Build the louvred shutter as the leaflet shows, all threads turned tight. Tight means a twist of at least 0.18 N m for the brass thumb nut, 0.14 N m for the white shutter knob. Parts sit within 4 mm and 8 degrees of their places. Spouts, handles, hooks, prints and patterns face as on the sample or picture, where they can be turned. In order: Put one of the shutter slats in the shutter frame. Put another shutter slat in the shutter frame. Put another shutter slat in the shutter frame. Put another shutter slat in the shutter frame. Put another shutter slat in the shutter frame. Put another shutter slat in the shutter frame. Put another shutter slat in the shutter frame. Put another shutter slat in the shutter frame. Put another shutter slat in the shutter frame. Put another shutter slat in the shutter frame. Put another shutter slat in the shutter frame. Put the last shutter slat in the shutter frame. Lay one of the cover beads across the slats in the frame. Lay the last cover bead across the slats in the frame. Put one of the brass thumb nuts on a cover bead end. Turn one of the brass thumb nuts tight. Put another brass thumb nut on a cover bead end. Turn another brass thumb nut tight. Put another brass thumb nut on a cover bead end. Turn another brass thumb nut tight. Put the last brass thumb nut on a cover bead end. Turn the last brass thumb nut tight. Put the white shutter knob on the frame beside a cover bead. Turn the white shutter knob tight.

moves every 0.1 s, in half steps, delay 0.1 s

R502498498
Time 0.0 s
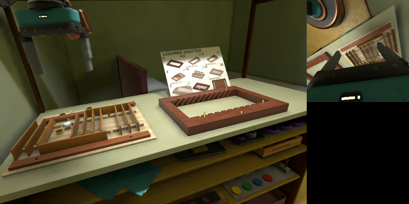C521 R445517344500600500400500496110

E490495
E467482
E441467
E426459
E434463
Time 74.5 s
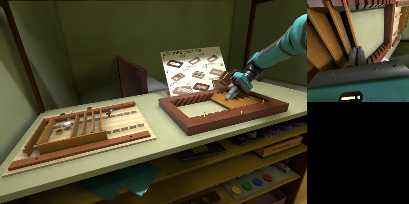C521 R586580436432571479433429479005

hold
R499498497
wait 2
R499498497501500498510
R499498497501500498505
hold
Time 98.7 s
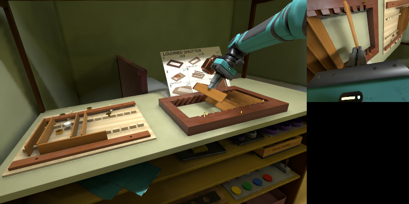C521 R565562430440577481426437476005

R603506525495500515500
R578512519496500511500
R544526508496500507500
R513536500
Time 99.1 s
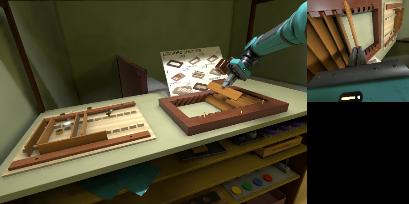C521 R582563434433572479432430478005

R491536495
R485528493
R489516495
hold
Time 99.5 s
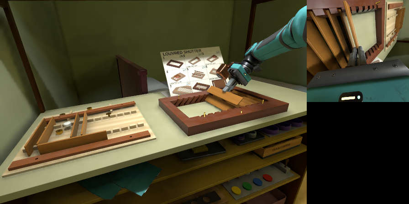C521 R582569434433571478432429479005

hold
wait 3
R497498497
R494498498
hold
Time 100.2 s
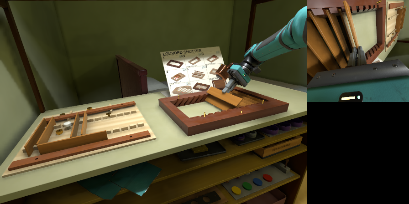C521 R581570433433571479432429479005

hold
hold
R499498497
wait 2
R495500496
R492504493
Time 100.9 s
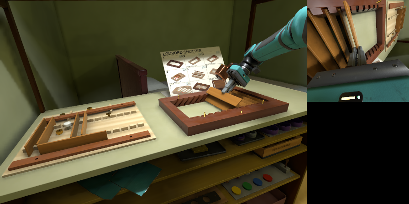C521 R581570433433571479432429479005

R488510492
R486512491
R483516493
R479518493
